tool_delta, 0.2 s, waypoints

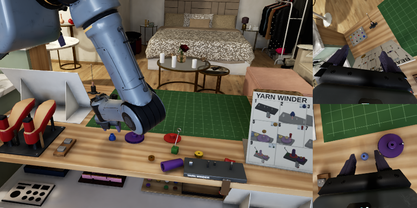R -190 594 986, 7 84 54, 99 0 -14, 55. L -497 251 1296, 0 83 57, 62 45 -65, 94. Base. Camera 661, 1 43 90, 100 -2 0

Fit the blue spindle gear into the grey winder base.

R507495508 L500500500 B500500500
